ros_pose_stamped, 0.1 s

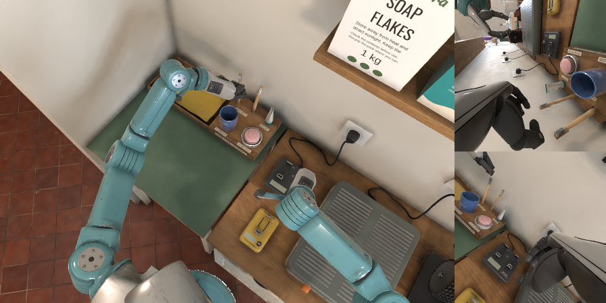R 519 -60 234, 0 0 -100, 100 -1 0, 30, tips 15 24 124, 21 69 126, 4 69 125. L 714 264 237, 79 0 -61, 0 100 0, 16, tips 17 -25 107, 17 -68 107, 7 -44 74. Base. Camera 199 -21 1106, 33 19 -92, 55 -83 3
right_pose: {position: {x: 0.5189, y: -0.0601, z: 0.2337}, orientation: {x: -0.709, y: -0.705, z: 0.002, w: 0.000}}
right_gripper: {position: 0.0302}
right_thumb: {thumb_x: 0.0153, thumb_y: 0.0241, thumb_z: 0.1244}
right_index: {index_x: 0.0215, index_y: 0.0692, index_z: 0.1256}
right_middle: {middle_x: 0.0044, middle_y: 0.0694, middle_z: 0.1252}
left_pose: {position: {x: 0.7141, y: 0.2645, z: 0.2367}, orientation: {x: -0.003, y: 0.897, z: -0.001, w: 0.442}}
left_gripper: {position: 0.0156}
left_thumb: {thumb_x: 0.0173, thumb_y: -0.0255, thumb_z: 0.1065}
left_index: {index_x: 0.0174, index_y: -0.0685, index_z: 0.1073}
left_middle: {middle_x: 0.0066, middle_y: -0.0436, middle_z: 0.0741}
base: {forward: 0.0000, left: 0.0000, turn_left: 0.000}

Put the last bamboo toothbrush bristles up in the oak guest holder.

finished: true
